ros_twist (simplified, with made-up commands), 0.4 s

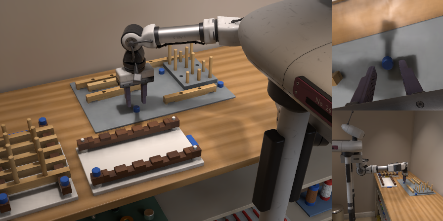R 787 200 46, 0 0 -100, 1 100 0, 40. Base. Camera -380 593 855, 76 -32 -57, -39 -92 0

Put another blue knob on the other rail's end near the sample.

twist: {linear: {x: 0.000, y: -0.001, z: -0.053}, angular: {x: 0.00, y: 0.00, z: 0.00}}
gripper: {position: 0.040}
cmd_vel: {linear: {x: 0.000, y: 0.000}, angular: {z: 0.000}}
